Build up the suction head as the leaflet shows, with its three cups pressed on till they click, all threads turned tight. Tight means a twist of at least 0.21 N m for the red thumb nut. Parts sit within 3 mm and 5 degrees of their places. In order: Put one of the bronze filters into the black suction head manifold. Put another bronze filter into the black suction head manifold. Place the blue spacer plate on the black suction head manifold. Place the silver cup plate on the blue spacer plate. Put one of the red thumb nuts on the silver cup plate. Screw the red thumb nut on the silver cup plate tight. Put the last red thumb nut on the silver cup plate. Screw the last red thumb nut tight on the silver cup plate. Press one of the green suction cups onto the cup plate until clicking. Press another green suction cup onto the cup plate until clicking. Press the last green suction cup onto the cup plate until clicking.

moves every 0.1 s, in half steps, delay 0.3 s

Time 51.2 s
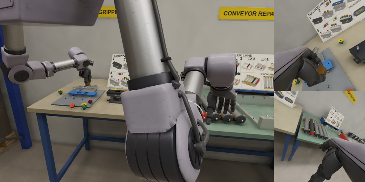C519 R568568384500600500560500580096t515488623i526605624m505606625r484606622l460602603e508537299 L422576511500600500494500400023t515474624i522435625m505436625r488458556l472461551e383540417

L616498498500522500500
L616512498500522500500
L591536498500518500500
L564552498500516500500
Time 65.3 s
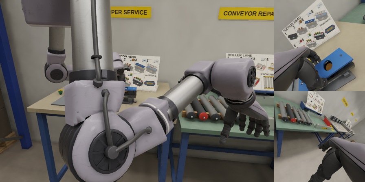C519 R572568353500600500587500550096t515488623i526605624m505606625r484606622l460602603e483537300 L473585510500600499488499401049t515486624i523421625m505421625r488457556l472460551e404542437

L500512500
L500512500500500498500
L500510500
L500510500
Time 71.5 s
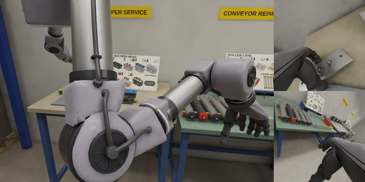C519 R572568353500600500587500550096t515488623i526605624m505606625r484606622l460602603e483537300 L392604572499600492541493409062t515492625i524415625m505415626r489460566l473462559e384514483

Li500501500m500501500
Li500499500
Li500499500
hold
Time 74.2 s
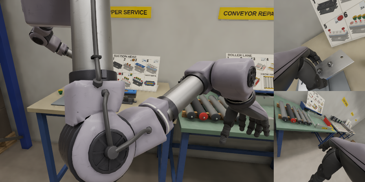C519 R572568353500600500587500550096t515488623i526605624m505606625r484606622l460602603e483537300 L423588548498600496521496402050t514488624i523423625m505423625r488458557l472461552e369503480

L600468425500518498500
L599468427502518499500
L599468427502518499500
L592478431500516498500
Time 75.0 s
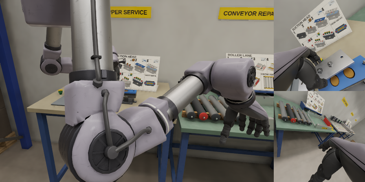C519 R572567353500600500587500550096t515488623i526605624m505606625r484606622l460602603e483537300 L468575514499600499493499400050t514488624i523423625m505423625r488458556l472460551e400540443

L500508498500502500500
hold
hold
hold
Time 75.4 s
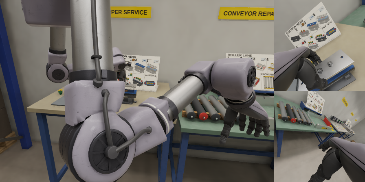C519 R572568353500600500587500550096t515488623i526605624m505606625r484606622l460602603e483537300 L474578509500600499489499401050t515488624i523424625m505423625r488458556l472460551e405542438

hold
L500498502
hold
L500498502
hold
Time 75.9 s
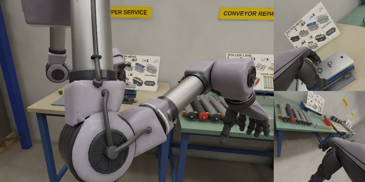C519 R572568353500600500587500550096t515488623i526605624m505606625r484606622l460602603e483537300 L474578509500600499488499401050t515488624i523424625m505423625r488458556l472460551e405542438

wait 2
L500504502500498500500
L500508502500496500500
L501510502500496502500
L501510502500496502500
L501510502
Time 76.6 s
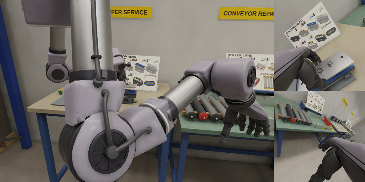C519 R572568353500600500587500550096t515488623i526605624m505606625r484606622l460602603e483537300 L473579510500600499489499401050t514488624i523424625m505423625r488458556l472460551e405542438

L500510502
L500508500
L500508500
L500510500
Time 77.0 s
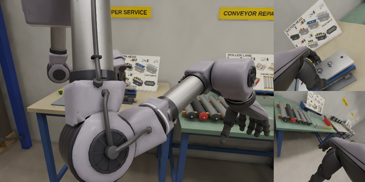C519 R572568353500600500587500550096t515488623i526605624m505606625r484606622l460602603e483537300 L474581510499600499491499400050t515488624i523424625m505423625r488458556l472460551e406542438

L500510500
L500510500
L500510500
L500510500
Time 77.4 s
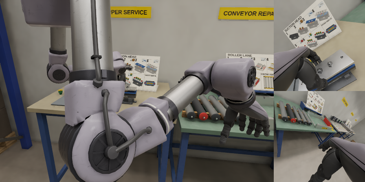C519 R572568353500600500587500550096t515488623i526605624m505606625r484606622l460602603e483537300 L473584510499600499491499400050t515488624i523424625m505423625r488458556l472460551e406542437

L500506500
hold
hold
L500502500t502475496i499512498m500513496
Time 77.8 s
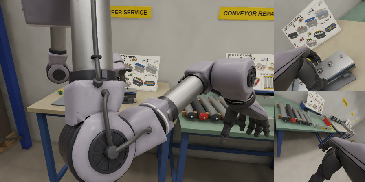C519 R572568353500600500587500550096t515488623i526605624m505606625r484606622l460602603e483537300 L474586510499600499491499400050t515488624i523424625m505423625r488458556l472460551e406542437

L500502502500498500500t500494500i500503500m500503500
Lt500501500i500499500m500499500
hold
Li500499500m500499500
Lt500499500i500499500m500499500
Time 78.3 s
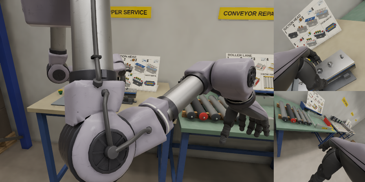C519 R572568353500600500587500550096t515488623i526605624m505606625r484606622l460602603e483537300 L474586510499600499492499400052t514490625i523423626m505423626r488458556l472460551e406542437

Lt500502500i500496500m500496500
Lt501504500i501493500m500493500r500501503l500501503
Lt501506500i501492500m500492500r500502506l500501504
Lt501503500r500502507l500501505
Lt500500499r500501506l500501504
Lt500498500l500501504
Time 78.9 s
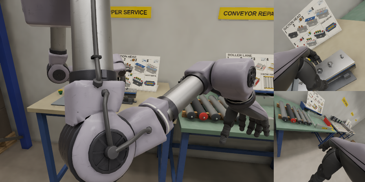C519 R572568353500600500587500550096t515488623i526605624m505606625r484606622l460602603e483537300 L473587510499600499492499400062t515493624i524417626m505416626r488458558l472461553e406542437

L500496500r500500502
L500486498
L497470497r500500501
L479450493500496500500
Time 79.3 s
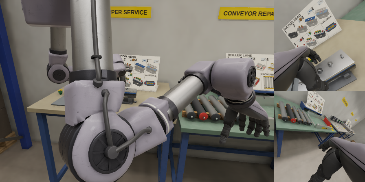C519 R572568353500600500587500550096t515488623i526605624m505606625r484606622l460602603e483537300 L473587510499600499492499400067t515494624i524413626m505412626r489460565l473462558e406542437

L456438488500492500500t500498500i500501500m500502500
L422456475500490500500t500495500i500505500m500505500
L397486468500488500500t500491500i499508500m500509500
L385514463500486500500t500489500i499510500m500510500
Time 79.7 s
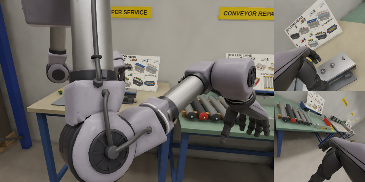C519 R572567353500600500587500550096t515488623i526605624m505606625r484606622l460602603e483537300 L471578509499600499494499400066t515494624i524413626m505412626r489460566l473462559e401541438

L387532463500486500500t500499500i500501500m500501500
L389544464500488500500t500491499i500505499m500505498r500500499l500500499
L393550465500488500500t500501500i500502500m500502500r500500501l500501500
L408556470500488500500t500497500i500505500m500505500r500500501
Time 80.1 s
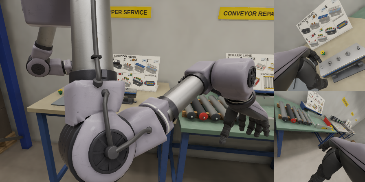C519 R572568353500600501587500550096t515488623i526605624m505606625r484606622l460602603e483537299 L452576503500600500502500400050t515486624i523421626m505421626r489460566l473462559e382533437

L428558475500490500500t500496500i500502500m500501500r500500501l500500501
L455548483500492500500t501481497i499509499m500508498r500500497l500499498
L479534493t500499500i500501500m500501500r500500499l500499500
L494518499500498500500t500495499i500504500m500504500
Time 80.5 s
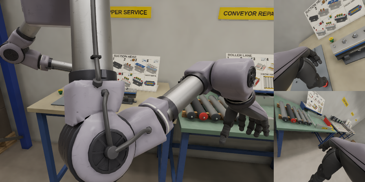C519 R572568353500600500587500550096t515488623i526605624m505606625r484606622l460602603e483537299 L428588495500600500512500401042t515483624i523425625m505425625r489460567l473463559e360517432

Lt499508501i500497500m500498501
Lr500500501
Li500497500
L502502500m500499500
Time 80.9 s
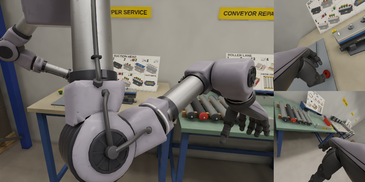C519 R572568353500600500587500550096t515488623i526605624m505606625r484606622l460602603e483537300 L423594494500600500515500401031t515475624i523429625m505428625r489460565l473462559e361517430

L502508499
L501518496
L501530496
L500538498t500499500i500501500m500501500
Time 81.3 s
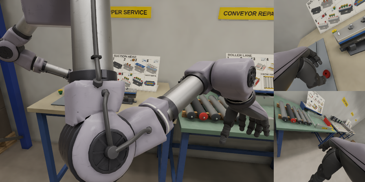C519 R572568353500600500587500550096t515488623i526605624m505606625r484606622l460602603e483537300 L423594494500600500515500401037t515479624i523427625m505427625r489460566l473462559e361518429

L500532500t500495500i500504500m500505500
L498524500
L500512500i500504500m500505500
Lt500497500i500504500m500505500
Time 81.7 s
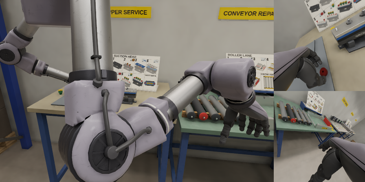C519 R572568353500600500587500550096t515488623i526605624m505606625r484606622l460602603e483537300 L424600493500600500515500401037t515479624i523427625m505427625r489460566l473462559e364520427

Lt500497500i500504500m500505500
Lt500497500i500504500m500505500
Lt500496500i500504500m500505500
Lt500501500i500499500m500501500
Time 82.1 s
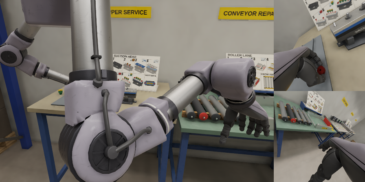C519 R572568353500600500587500550096t515488623i526605624m505606625r484606622l460602603e483537300 L424603493500600500515500401026t515474624i522432625m505433625r489460566l473462559e365522426

Lt501494499i500502500m500502499r500500499
Lt501487496i500505498m500505497r500500497l500500498
Lt502482495i499508498m500507497
Lm500507497r500500497l500500498
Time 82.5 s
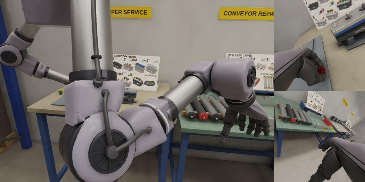C519 R572568353500600500587500550096t515488623i526605624m505606625r484606622l460602603e483537300 L424603493500600500515500401022t515473625i522435625m505437626r489460566l473462559e365522426

L500498500i499509498m500508497r500500497l500500498
L500488500500498500500l500500498
L504472501500496500500r500500497l500500498
L516450504500490500500r500500497l500500498
